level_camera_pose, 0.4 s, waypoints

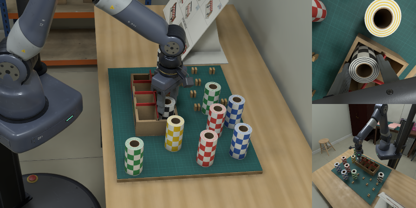R 84 891 1086, 1 100 0, -62 0 -78, 49. Base. Camera 1861, 4 63 77, 100 -6 0
R521723521501600500438500422049 B500500500

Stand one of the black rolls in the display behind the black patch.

R521723522501600499438500421047 B501500500
